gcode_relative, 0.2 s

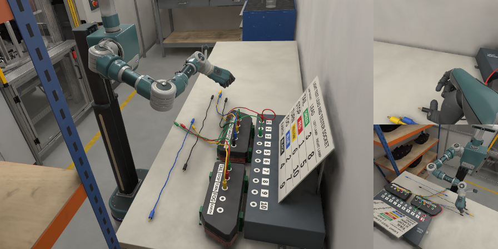R 536 143 120, 4 52 -85, 100 -9 0, 11, tips 17 29 107, 18 65 107, 7 44 74, -10 40 66, -21 39 59. Base. Camera 776 -1198 788, -28 79 -55, 96 27 -10

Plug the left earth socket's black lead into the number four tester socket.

G91 G1 X-1.2 Y2.3 Z-41.0 A0.2 B0.0 C1.6 S10.5
